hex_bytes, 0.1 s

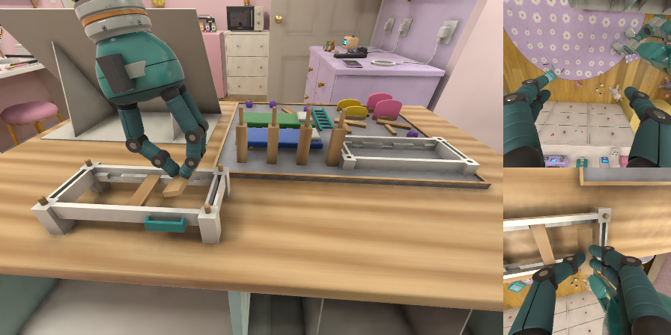R -96 163 240, 22 97 -10, 97 -22 -6, 4, tips 0 -11 146, 12 11 147, -12 11 147. L -409 -39 -232, 0 100 0, 100 0 -7, 112, tips 0 66 145, 12 -64 147, -12 -64 147. Base. Head -46 35. Camera 1058, 0 57 82, 100 0 0

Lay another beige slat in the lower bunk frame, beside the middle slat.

800800800800800800FFF8008008008008008008008008008008008008008008001B4800800800800800800800800800800800800800800
